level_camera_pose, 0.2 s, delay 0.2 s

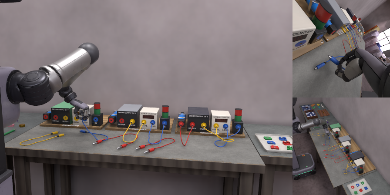R -308 398 1441, 1 100 1, 100 -1 -6, 0, tips 14 31 90, 16 43 92, 6 38 52, -8 36 47. Base. Camera 469, 0 19 98, 100 -1 0
R423599610501600501600499494000t500500500i500500500m500500500r500500500 B500500500

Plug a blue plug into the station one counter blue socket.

R418607622501600502596500471000t503512494i502490493
